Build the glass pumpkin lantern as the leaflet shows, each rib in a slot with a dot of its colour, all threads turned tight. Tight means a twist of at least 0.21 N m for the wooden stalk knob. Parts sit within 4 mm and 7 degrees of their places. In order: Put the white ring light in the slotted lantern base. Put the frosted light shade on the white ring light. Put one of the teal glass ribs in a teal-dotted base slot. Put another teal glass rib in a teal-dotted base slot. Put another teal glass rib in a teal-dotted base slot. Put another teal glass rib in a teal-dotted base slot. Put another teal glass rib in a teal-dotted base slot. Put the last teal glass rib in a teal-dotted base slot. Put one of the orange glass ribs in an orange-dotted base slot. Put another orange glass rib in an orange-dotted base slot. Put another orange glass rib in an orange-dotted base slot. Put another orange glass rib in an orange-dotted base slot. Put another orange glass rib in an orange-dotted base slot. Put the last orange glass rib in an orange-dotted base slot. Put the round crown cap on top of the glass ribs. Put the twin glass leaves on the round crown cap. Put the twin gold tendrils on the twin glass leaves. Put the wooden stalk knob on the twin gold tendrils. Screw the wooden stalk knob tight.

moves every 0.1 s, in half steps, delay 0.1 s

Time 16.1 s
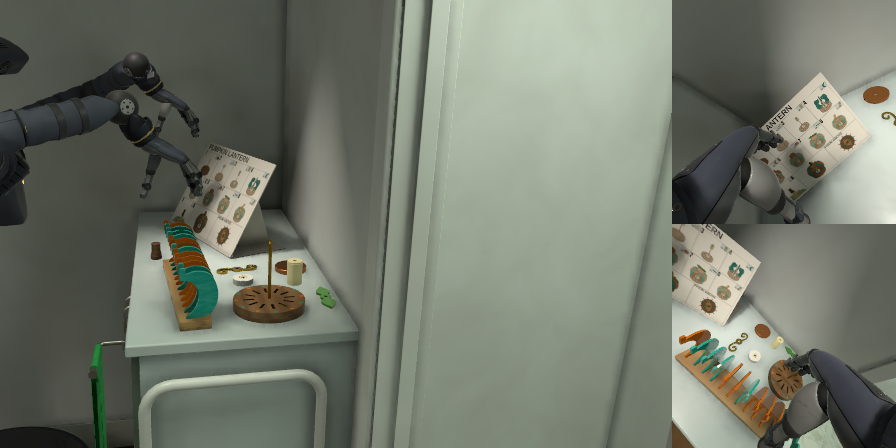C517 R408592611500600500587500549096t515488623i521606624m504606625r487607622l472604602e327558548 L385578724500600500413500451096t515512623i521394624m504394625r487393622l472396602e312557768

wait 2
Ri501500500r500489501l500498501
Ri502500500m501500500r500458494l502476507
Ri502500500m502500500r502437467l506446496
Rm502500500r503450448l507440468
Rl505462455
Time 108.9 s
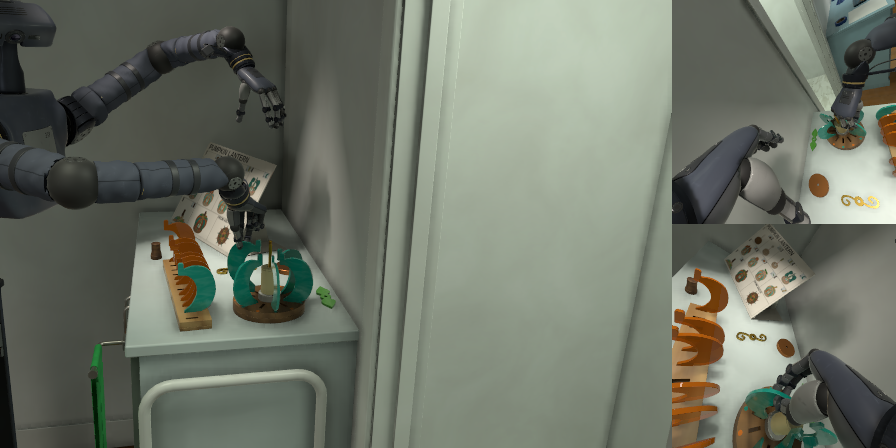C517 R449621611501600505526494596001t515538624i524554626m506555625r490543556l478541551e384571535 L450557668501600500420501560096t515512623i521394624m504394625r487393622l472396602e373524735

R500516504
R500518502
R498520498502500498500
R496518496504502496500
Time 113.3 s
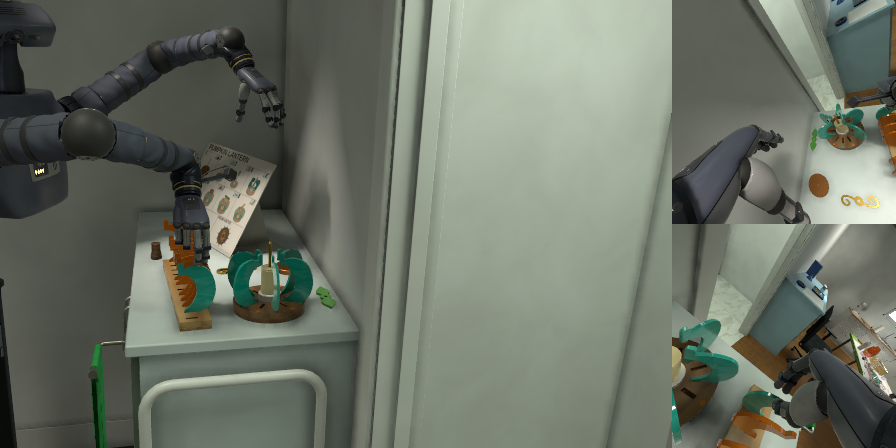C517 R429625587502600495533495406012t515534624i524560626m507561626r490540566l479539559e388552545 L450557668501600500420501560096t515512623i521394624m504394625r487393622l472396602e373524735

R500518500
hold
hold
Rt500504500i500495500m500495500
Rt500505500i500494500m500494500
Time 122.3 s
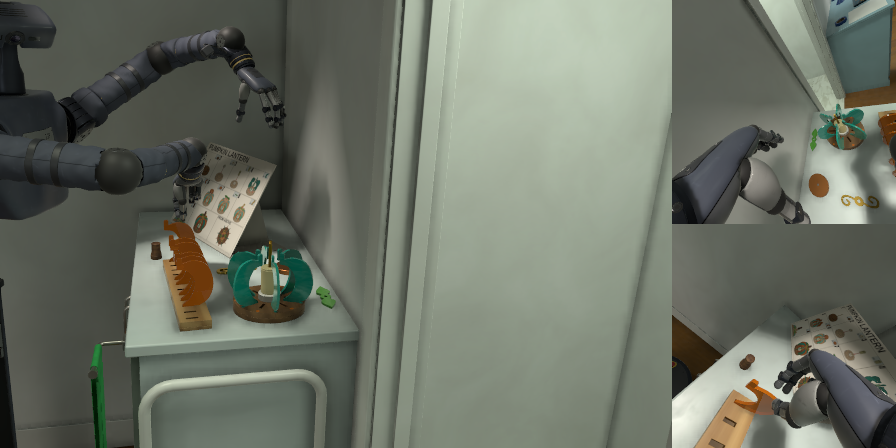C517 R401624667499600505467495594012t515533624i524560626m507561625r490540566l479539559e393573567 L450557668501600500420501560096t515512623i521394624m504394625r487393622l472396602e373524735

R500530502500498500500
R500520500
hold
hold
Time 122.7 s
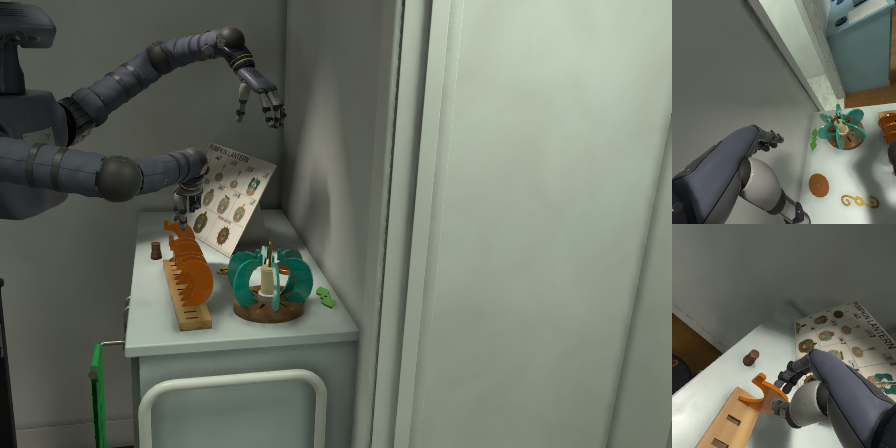C517 R401628667499600505466495594012t515533624i524560626m507561625r490540566l479539559e392576567 L450557668501600500420501560096t515512623i521394624m504394625r487393622l472396602e373524735

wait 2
Rt500504500i500494500m500495500
R500500500500502500500t500505500i500493500
Rt500505500i500492499m500494500
Rt500505500i500494499m500494500
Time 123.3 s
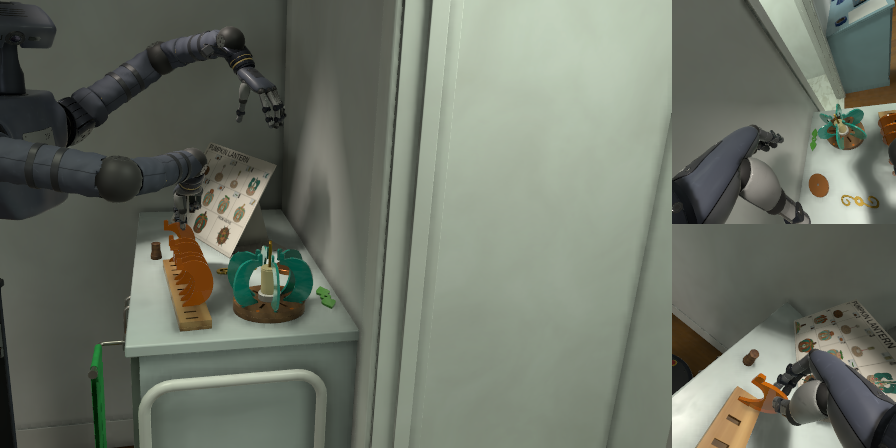C517 R401628667499600505467495594004t515536625i524554626m507556626r490540566l479539559e392576567 L450557668501600500420501560096t515512623i521394624m504394625r487393622l472396602e373524735

Rt500502499i499497499m500499499
Rt501507497i498496498m499499498l500500499
R500498500t501511496i498494498m499497498r500500497l500500498
R500488500t501513496i498493498m499495498l501500497
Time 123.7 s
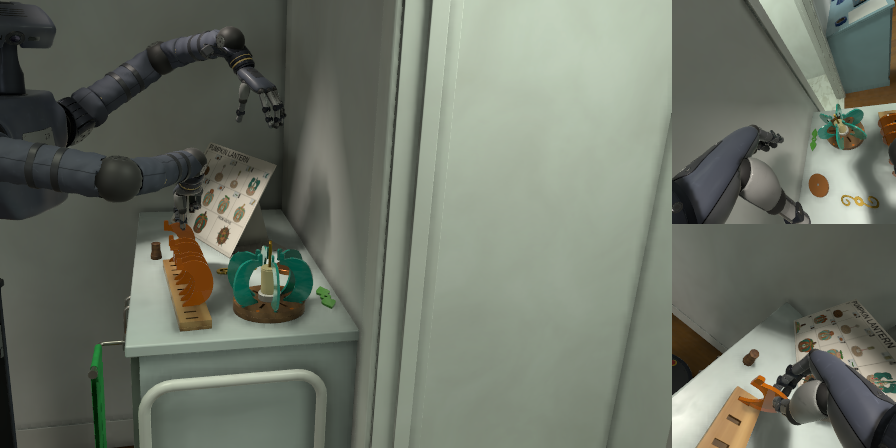C517 R401628667499600505467495594002t515537624i524554626m506555625r490540565l479539559e392576567 L450557668501600500420501560096t515512623i521394624m504394625r487393622l472396602e373524735

R498478500r500500497
R498470500i498493497r500500497l501501497
R500462500
R500442500t502512496r500500497l500500498e502462498
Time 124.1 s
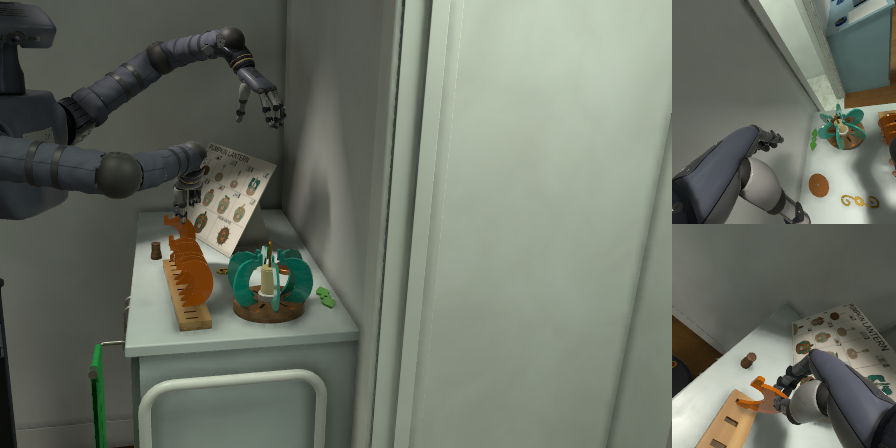C517 R401622667499600505467495594001t514537624i523553626m506555625r491540561l480540555e393573567 L450557668501600500420501560096t515512623i521394624m504394625r487393622l472396602e373524735

R502420496r500500497l500500498e502452496
R513402487500506500500e500448490
R525396475500512502500e497442478
R542404458500518502500r499501498l500501498
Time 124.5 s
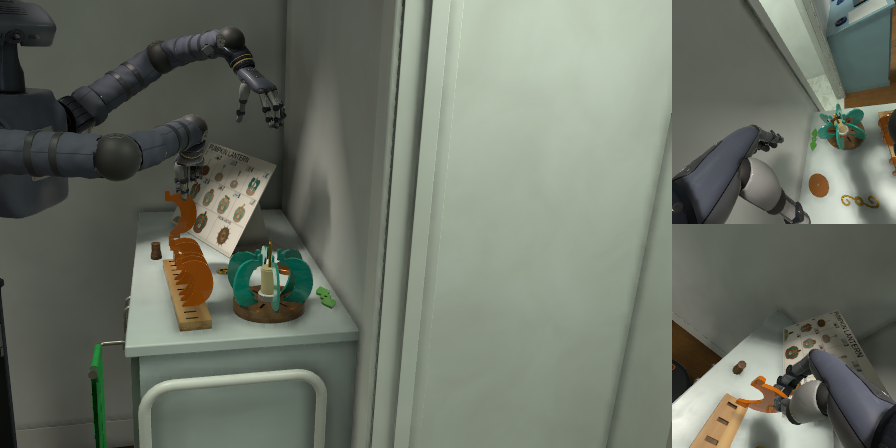C517 R404602665499600505472495596001t514537624i524553626m506555625r491540558l479540553e393561564 L450557668501600500420501560096t515512623i521394624m504394625r487393622l472396602e373524736

R559420443500524500500
R573442430500530500500
R580458424500532500500r500502499l500501499e488476451
R582468422500534500500e486476453
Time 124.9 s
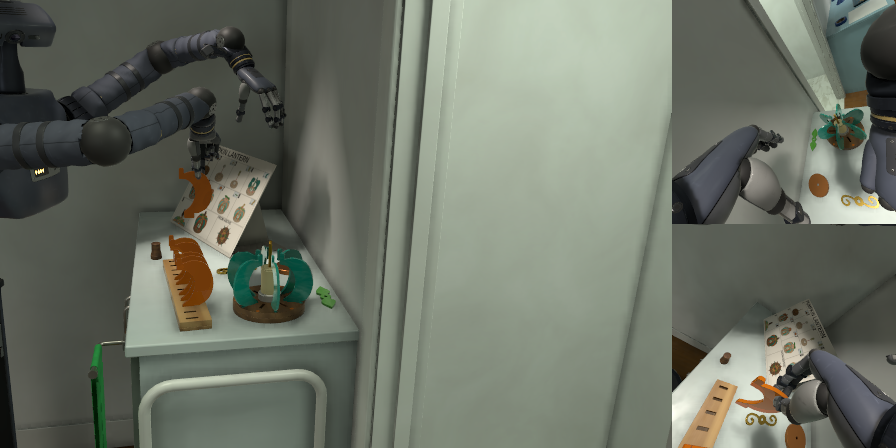C517 R420588650500600505493495600001t514537624i524553626m506555625r490541557l479541551e390554554 L450557668501600500420501560096t515512623i521394624m504394625r487393622l472396602e373524736

R582472422500534500500
R582472422500534500500
R582472422500536500500
R584472422500536500500e489480479
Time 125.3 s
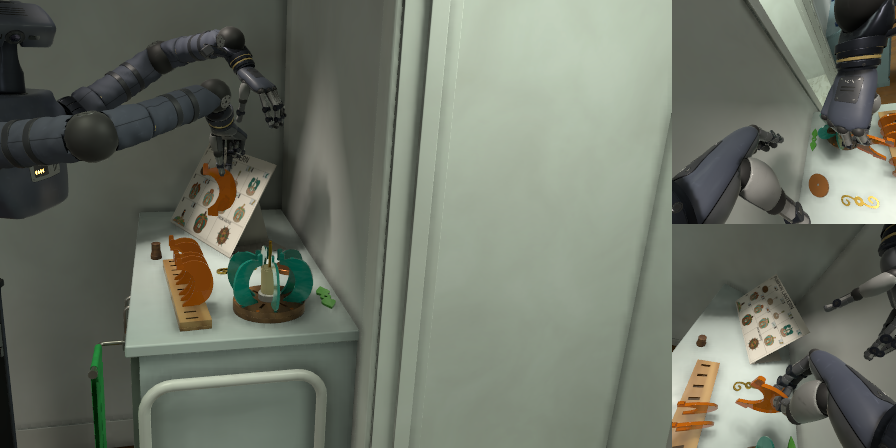C517 R438582633501600506520494598001t514537624i524553626m506555625r490543556l478542551e387551545 L450557668501600500420501560096t515512623i521394624m504394625r487393622l472396602e373524735

R584472422500534498500
R582470424498534498500
R582472422498534500500
R582474422500536500500
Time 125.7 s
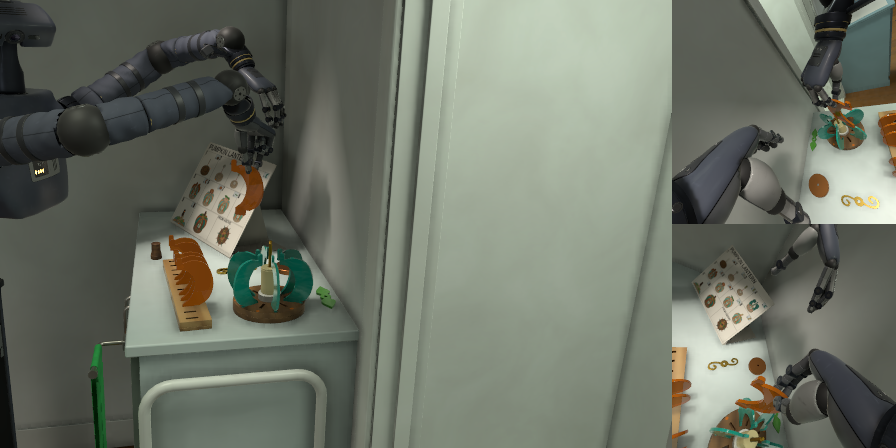C517 R457576615502600505545495589001t514537624i524553626m506555625r490543556l478542551e386548544 L450557668501600500420501560096t515512623i521394624m504394625r487393622l472396602e373524736

R582480424500536498500e503486516
R577500428500532498500e505492520
R569524435498528498500
R552554453498522498500
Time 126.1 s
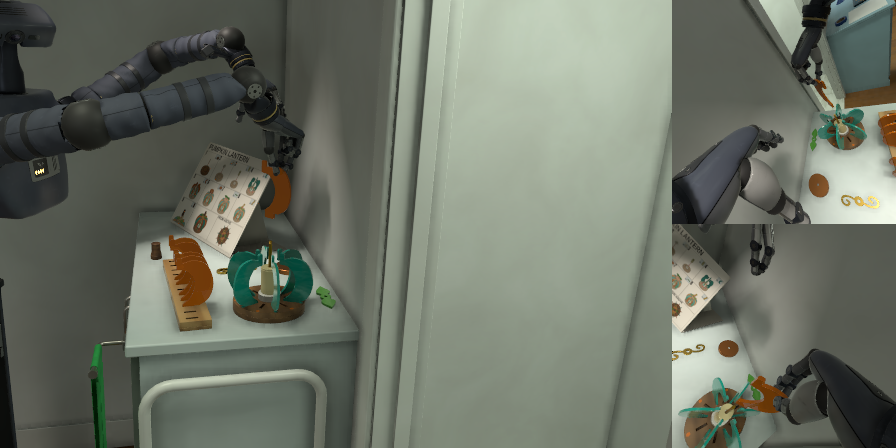C517 R474576599503600505566494575001t514537624i524553626m506555625r490543556l478542551e388547548 L450557668501600500420501560096t515512623i521394624m504394625r487393622l472396602e373524735

R533576470500514498500
R517570483500506500500
R506550494500502500500
R500524502
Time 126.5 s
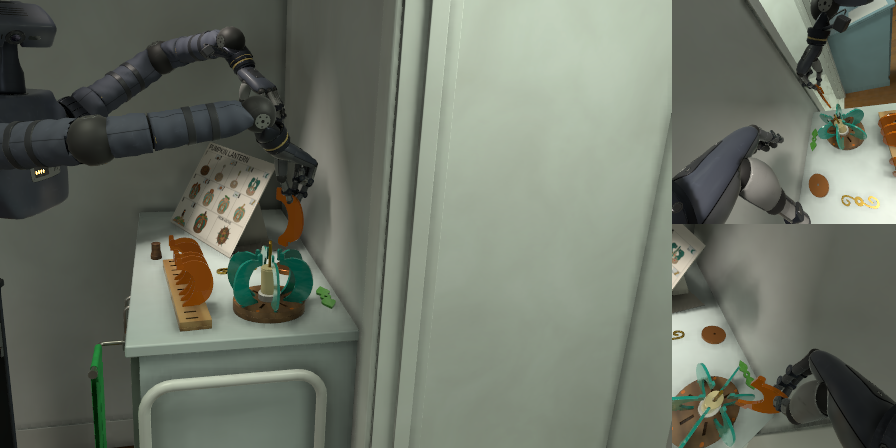C517 R479590594504600505571494571001t514537624i524553626m506555625r490543556l478542551e389555547 L450557667501600500420501560096t515512623i521394624m504394625r487393622l472396602e373524735

R498506502
hold
hold
R500518500500506500500
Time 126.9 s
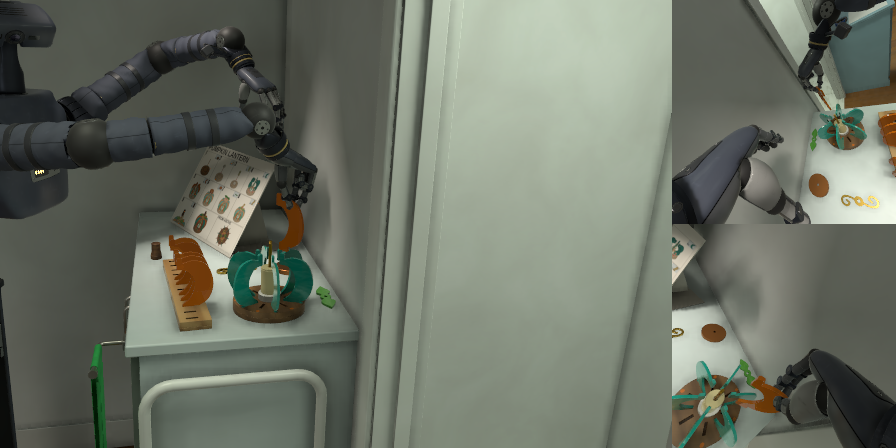C517 R479591595504600504571494571001t514537624i524553626m506555625r490543556l478542551e389555547 L450557668501600500420501560096t515512623i521394624m504394625r487393622l472396602e373524735

R500542502498510500500e497508488
R498568502498508500500
R500584500500506500500
R500594500
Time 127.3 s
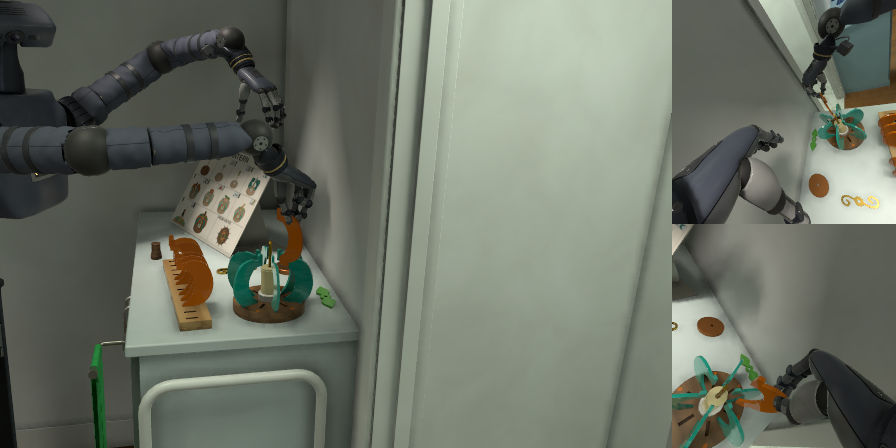C517 R479605595504600503575495566001t514537624i524553626m506555625r490543556l478542551e388561544 L450557668501600500420501560096t515512623i521394624m504394625r487393622l472396602e373524735

R500590500
R500570500
R500544500e500518502
R498520500
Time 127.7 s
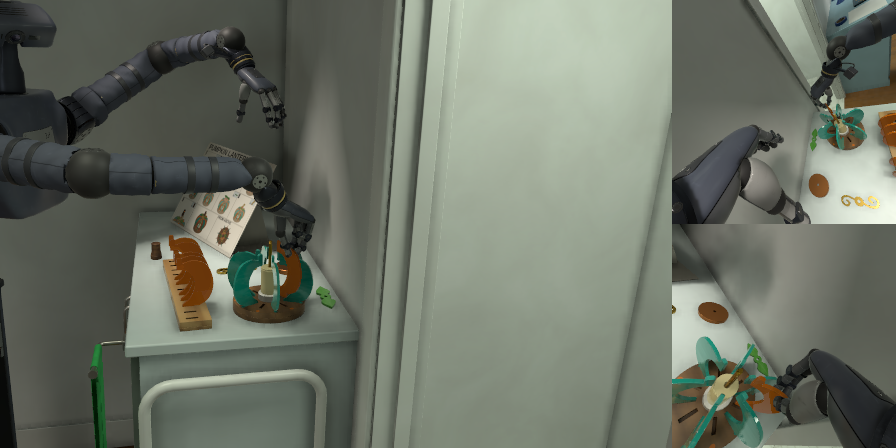C517 R480621595504600504575495566001t514537624i524553626m506555625r490543556l478542551e388569544 L450557668501600500420501560096t515512623i521394624m504394625r487393622l472396602e373524735

R498504500
hold
hold
R500506500
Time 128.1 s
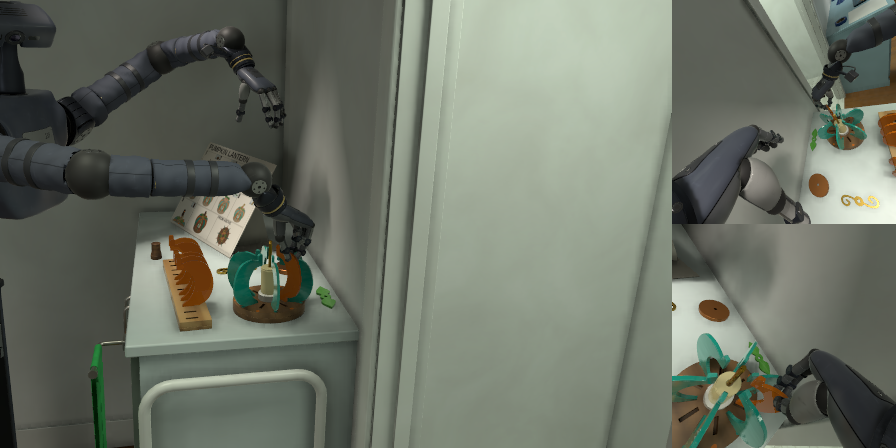C517 R479621595504600503575495566001t514537624i524553626m506555625r490543556l478542551e388569544 L450557668501600500420501560096t515512623i521394624m504394625r487393622l472396602e373524735

R500512500
R500516500
R500516500
R498518500
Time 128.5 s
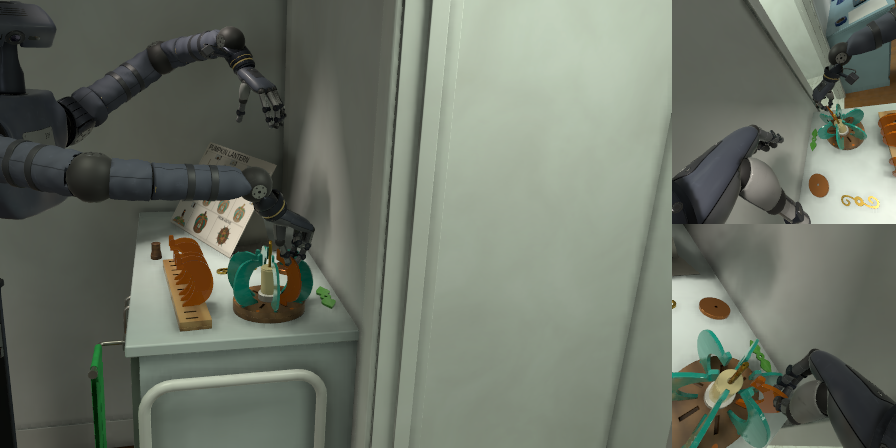C517 R480625595504600503575495566001t514537624i524553626m506555625r490543556l478542551e388571545 L450557668501600500420501560096t515512623i521394624m504394625r487393622l472396602e373524735

R498518500500498500500
R500512500
hold
hold
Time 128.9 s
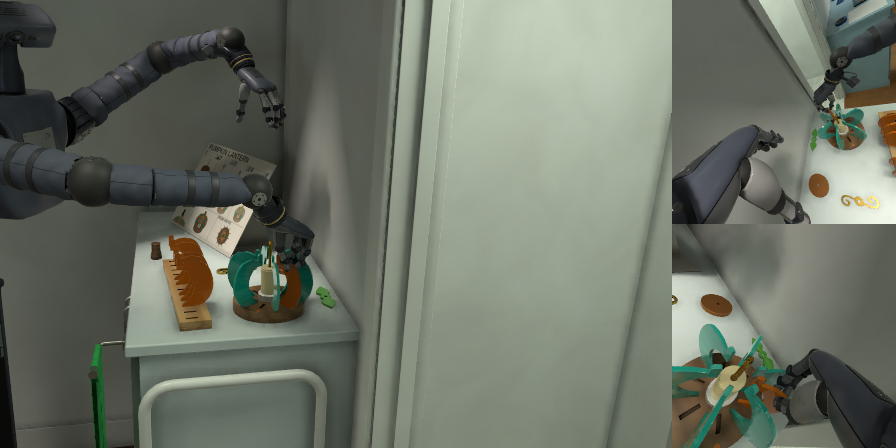C517 R479628595504600503574495567001t514537624i524553626m506555625r490543556l478542551e388572545 L450557668501600500420501560096t515512623i521394624m504394625r487393622l472396602e373524735

hold
Rt500506498i500497499m500497499
R500500498500498500500t501500500i500499500m500499500
R500498500t500499500i500502500m500502500
R500496500500500500500t500498500i500503500m500503500
R498490500500502500500t500497500i500504500m500504500
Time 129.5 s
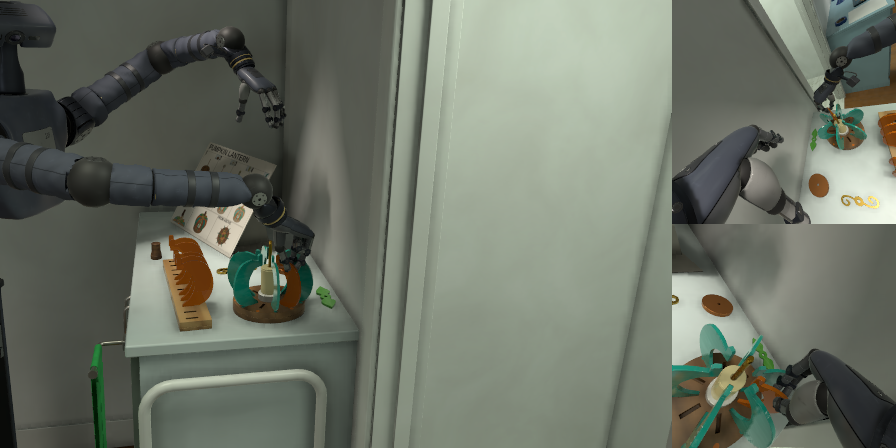C517 R479627595504600503574495567005t514535625i524554626m506556626r490543556l478542551e389572545 L450557668501600500420501560096t515512623i521394624m504394625r487393622l472396602e373524735

R498480498t500497500i499504500m500504500
R498464498t500499500i499505500r500500503l500499503
R496448498r500499504
R488430505500494500500i501502500r500497504l501498506e497460486
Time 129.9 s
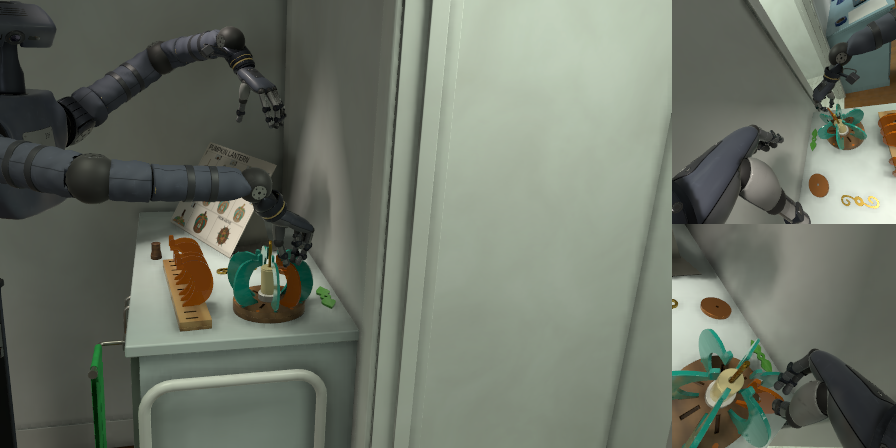C517 R479621595504600503574495567012t514533625i523560626m506560625r490542558l478541552e388569543 L450557668501600500420501560096t515512623i521394624m504394625r487393622l472396602e373524735

R475420513500488500500r500498505l500499504e495452484
R447434531500474500500t501500500r500499505l500500503
R422458548500460500500l500500502
R407482557500452502500r500500502
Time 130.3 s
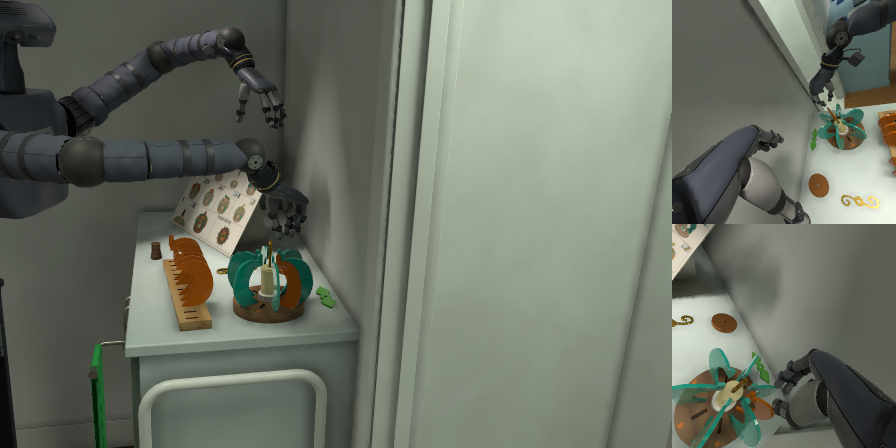C517 R471607600504600504564495577012t515533624i524561626m506560626r490540564l478540557e386562538 L450557668501600500420501560096t515512623i521394624m504394625r487393622l472396602e373524735

R399502563500448502500r500500502l500500501e489506479
R395512565500446502500l500500501 Le498496500
R395516565500446502500
R395516567502446502500
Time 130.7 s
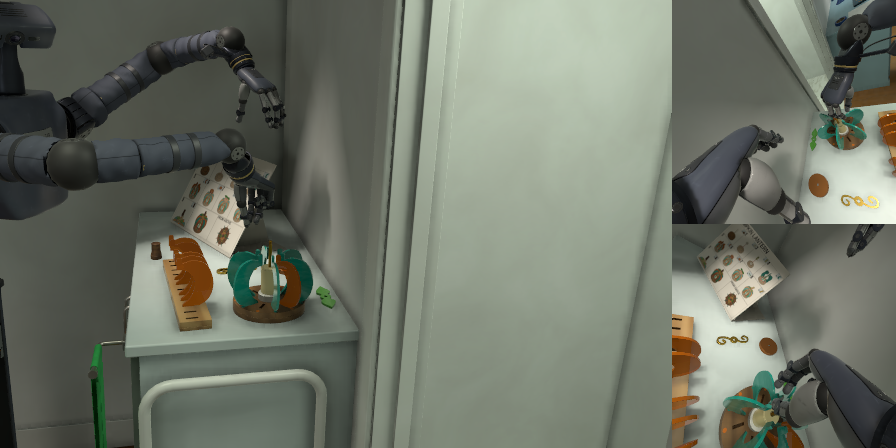C517 R448607613502600504529495596012t515533625i524561626m506560626r490540566l478540559e384563534 L450557668501600500420501560096t515512623i521394624m504394625r487393622l472396602e373523735

R393518565502446502500
R395518565500446502500
R399524565500448502500e513518529
R413530556500456500500
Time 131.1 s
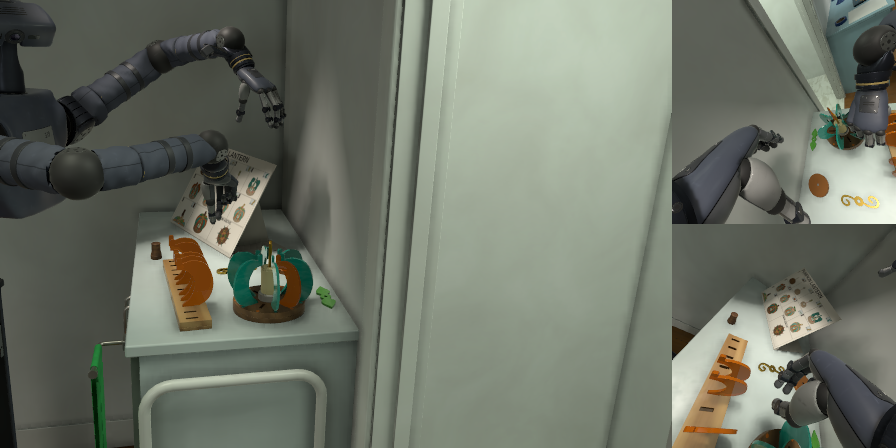C517 R425611628500600505489495599012t515533625i524561626m506560626r490540566l478539559e386568538 L450557667501600500420501560096t515512623i521394624m504394625r487393622l472396602e373523735

R432536543500464500500
R461540524502480502500
R486538507502494502500
R498524498
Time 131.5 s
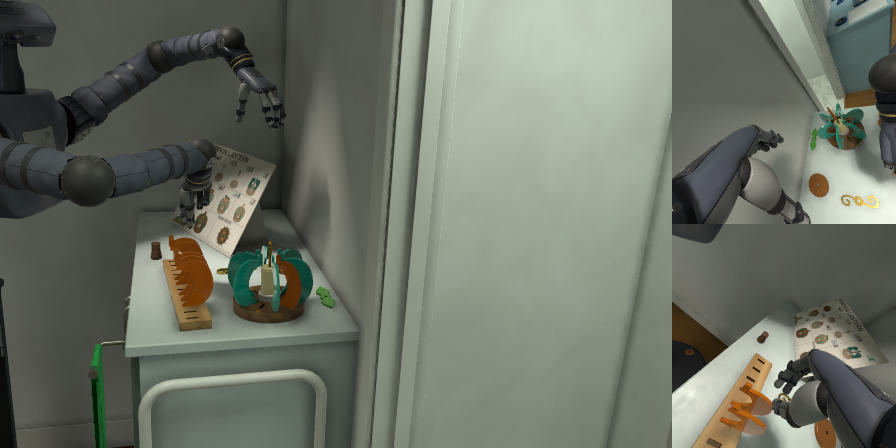C517 R412619636498600505468495594012t515533625i524561626m506561626r490540566l478539559e387574542 L450557668501600500420501560096t515512623i521394624m504394625r487393622l472396602e373523735

hold
hold
hold
hold
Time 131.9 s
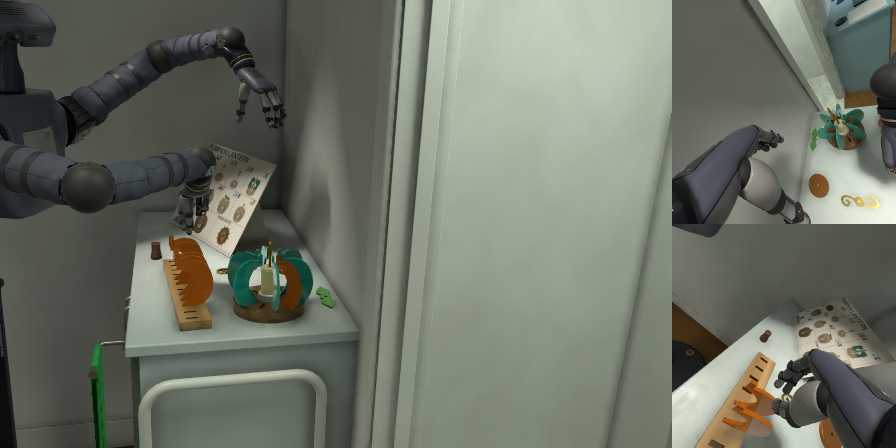C517 R412621635498600505467494594012t515533625i524561626m506560626r490540566l478539559e387574542 L450557668501600500420501560096t515512623i521394624m504394625r487393622l472396602e373523735

hold
R500514500
R500528500
R500534500498498500500e500514506
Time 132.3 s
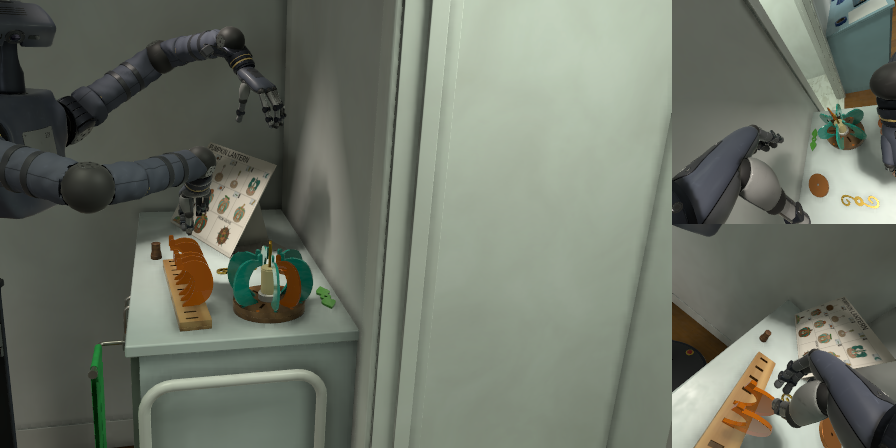C517 R412623635498600505468495594012t515533625i524561626m506560626r490540566l478539559e387576542 L450557668501600500420501560096t515512623i521394624m504394625r487393622l472396602e373523735

R500530500e500508504
R500518500e500506502
Re500506502
R500500500
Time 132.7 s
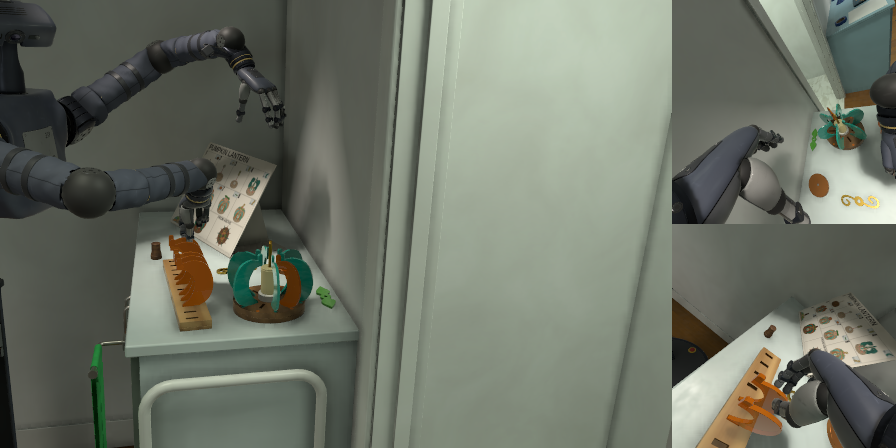C517 R413628635498600504467495594012t515533625i524561626m506560626r490540566l478539559e387578543 L450557668501600500420501560096t515512623i521394624m504394625r487393622l472396602e373523735

hold
Rt500505500i500494500m500495500
Ri500493500
Rt500505500i500493499m500494500
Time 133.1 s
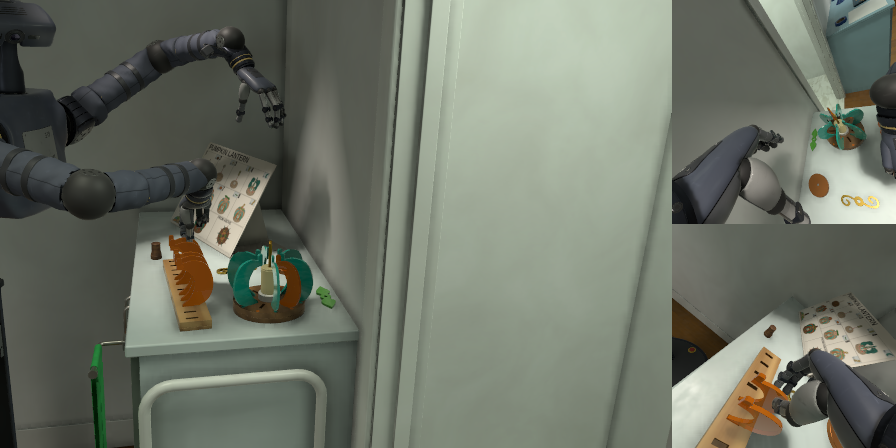C517 R413628635498600504467495594005t515537625i524557626m506557626r490540566l478539559e387578543 L450557668501600500420501560096t515512623i521394624m504394625r487393622l472396602e373523735

R498500500500502500500t500505500i499494499m500494500
Rt500502499i499497499m500499499
R500500498t500507498i499496499m500498498r500500499l501500500
Rt501512496i499495498m500497497r500500497l501500498
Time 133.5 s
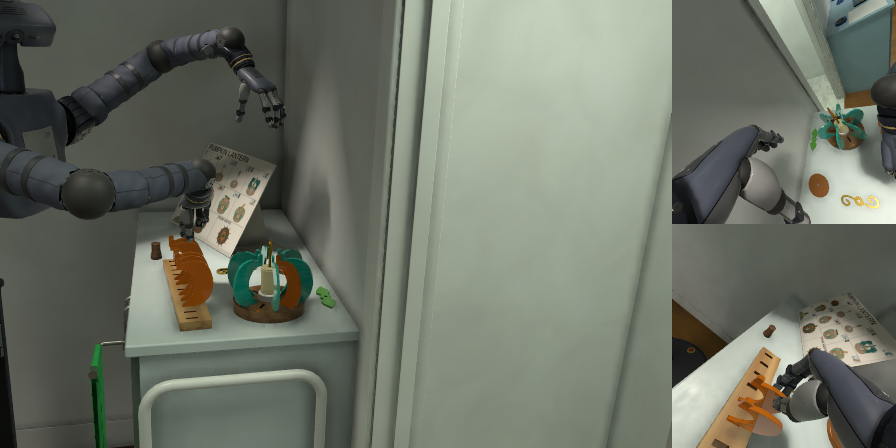C517 R413628635498600504468495595003t515537625i524554626m506555626r490540566l478540559e387578542 L450557668501600500420501560096t515512623i521394624m504394625r487393622l472396602e373523735

R500498500t501514495i498494497m500495497
R500488500r500500497l501500497
R500476500i498493498m499494498r500500497
R498468500i499492498r500500497l500500498e502480498
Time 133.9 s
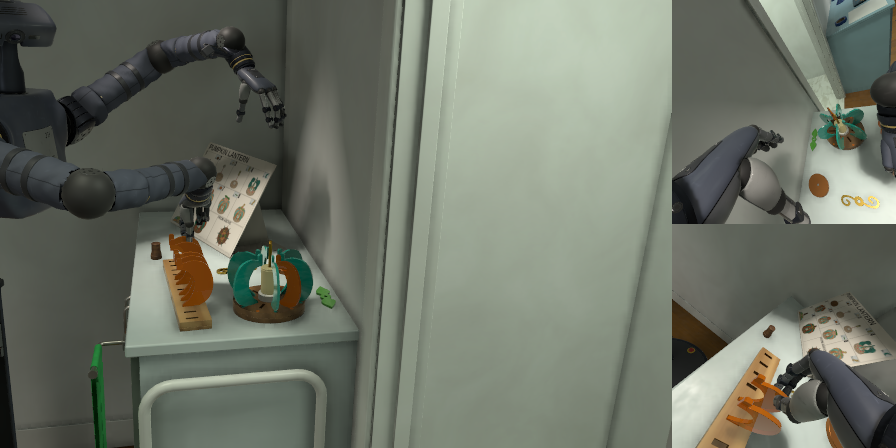C517 R413626635498600504468495594001t515539624i524555626m506555625r490540562l479540556e387577542 L450557668501600500420501560096t515512623i521394624m504394625r487393622l472396602e373523735

R498458500t502512496r500500497l500500498e504472500
R500432500e504462500
R500406502r500501497l500501498e504456502
R500386500e504444502
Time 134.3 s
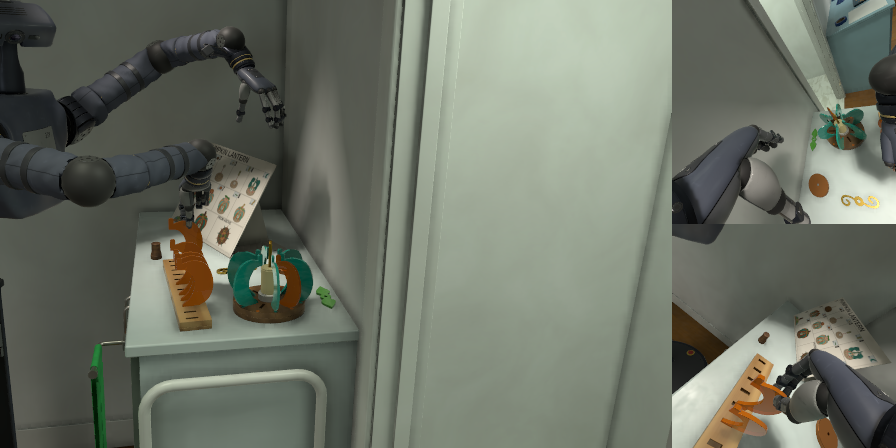C517 R413611635498600505468495595001t515538624i525554626m506555626r491540559l479540554e387569542 L450557668501600500420501560096t515512623i521394624m504394625r487393622l472396602e373523735

R504380496500504502500e500434502
R515380485500520502500m500494497r499501498l500501498e491432488
R529390473500538500500e483436475
R548416454500560500500e472442455
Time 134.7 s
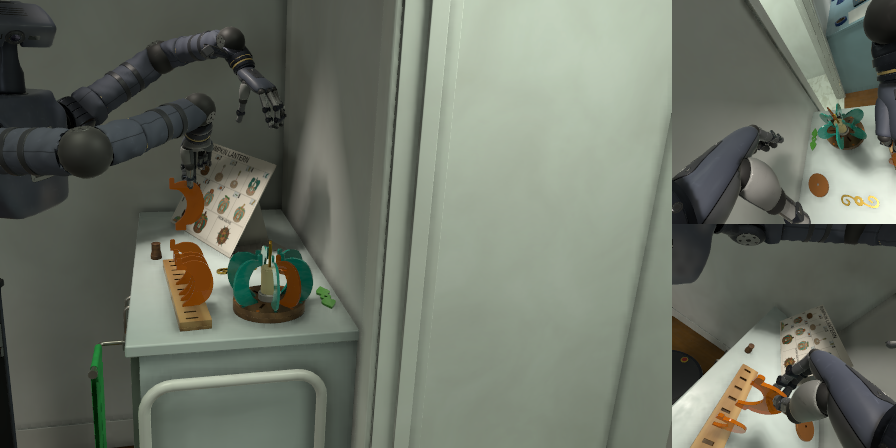C517 R416585632499600505483495598001t515538624i525554626m506555626r490541557l478541551e386554539 L450557668501600500420501560096t515512623i521394624m504394625r487393622l472396602e373524735

R561448439500580500500r500502499e463448446
R567472433500588500500e459454446
R571486432500590498500e462458456
R571494436500590498500e466456470
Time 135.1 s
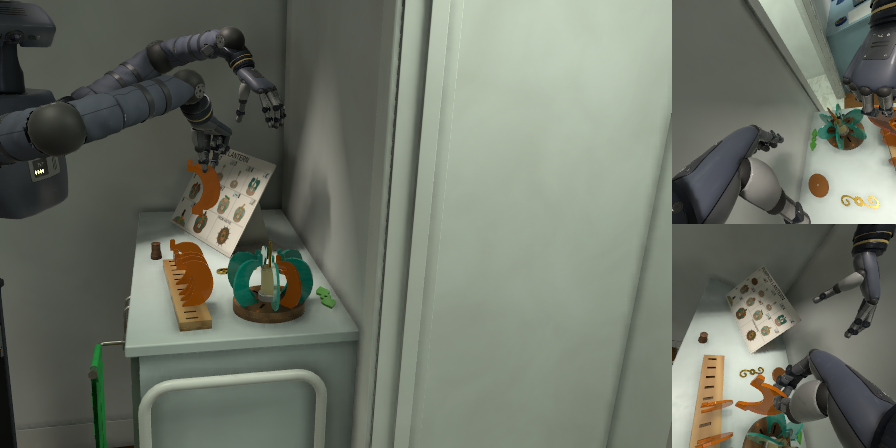C517 R431578618502600504546495589001t515538624i525554626m506555626r490543556l478541551e377544528 L450557667501600500420501560096t515512623i521394624m504394625r487393622l472396602e373523735

R569496439500590498500e471452485
R571496436500590500500e480452501
R571496434500592500500
R571500434498592498500
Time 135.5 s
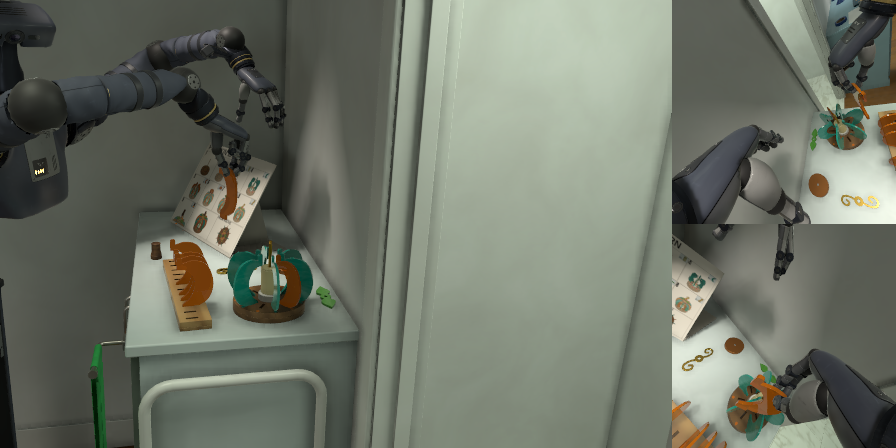C517 R447577604504600503592495539001t515538624i525554626m506555626r490543556l478541551e373534528 L450557668501600500420501560096t515512623i521394624m504394625r487393622l472396602e373523735

R571512436498588498500
R561536445498578498500e522490545
R548558458498564500500e526504543
R529560475498538500500e521514527
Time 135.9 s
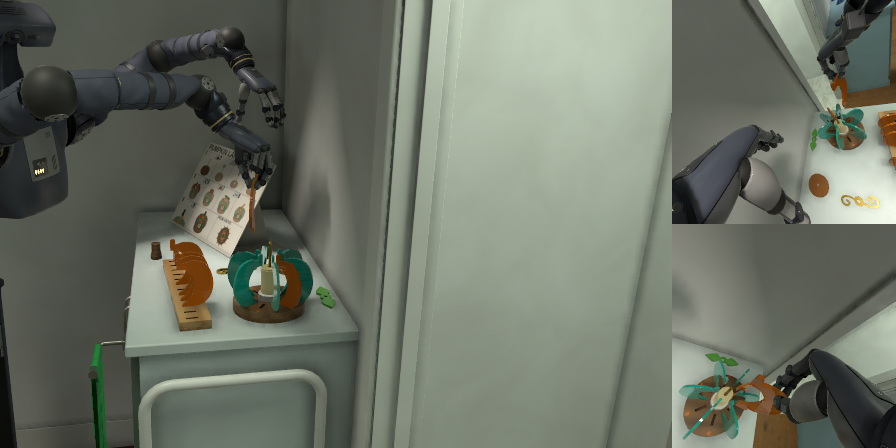C517 R460584591505600500598495481001t515538624i525554626m506555626r490543556l478541551e377532536 L450557668501600500420501560096t515512623i521394624m504394625r487393622l472396602e373523735

R511552489498516500500
R502530496
hold
hold
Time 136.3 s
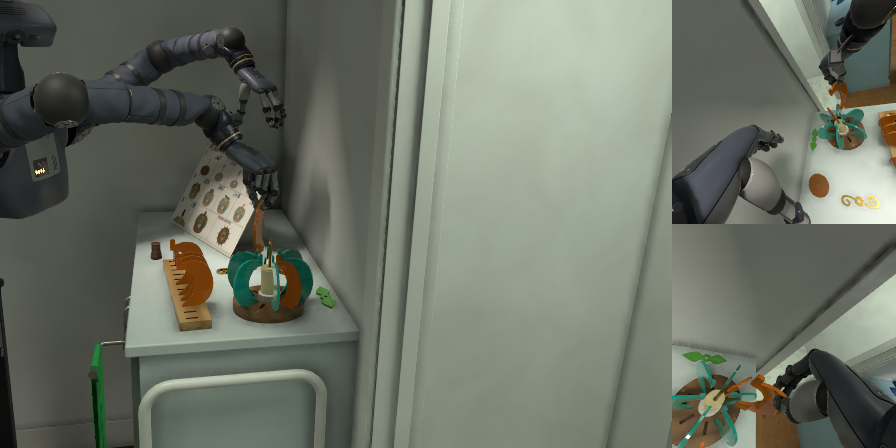C517 R462591589505600499596495474001t515538624i525554626m506555626r490543556l478541551e379535538 L450557667501600500420501560096t515512623i521394624m504394625r487393622l472396602e373523735

hold
hold
hold
R500518500500504496500
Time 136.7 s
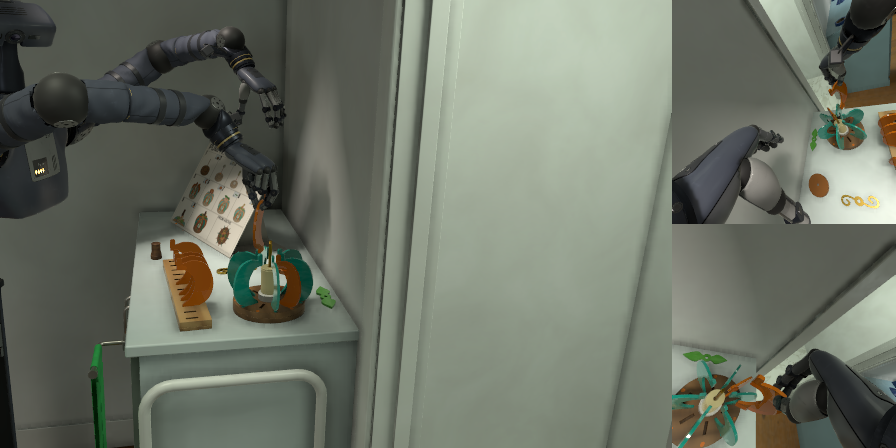C517 R462591590505600499596495474001t515538624i525554626m506555626r490543556l478541551e379535538 L450557668501600500420501560096t515512623i521394624m504394625r487393622l472396602e373523735

R498540498502506494500
R498566498502504496500
R500586498502502496500e514536499
R500596500e514540501
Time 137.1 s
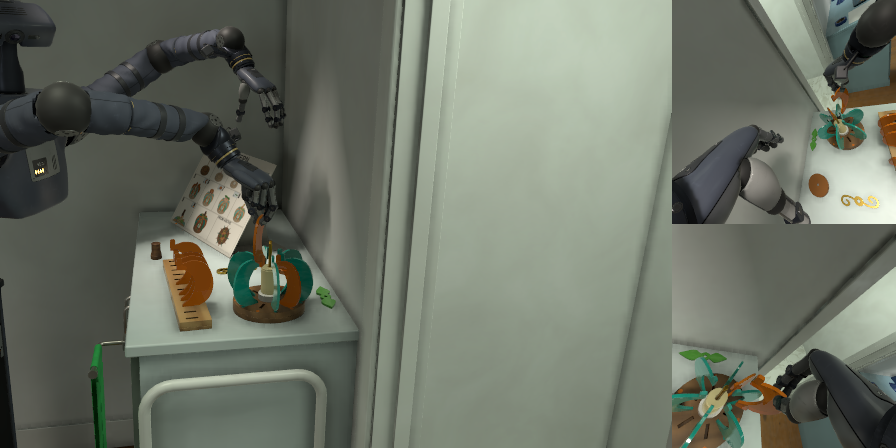C517 R462605589509600499595491471001t515538624i525554626m506555626r490543556l478541551e381540537 L450557668501600500420501560096t515512623i521394624m504394625r487393622l472396602e373523735

R500590500e516542505
R498570500e512534505
R498544500
R498520498
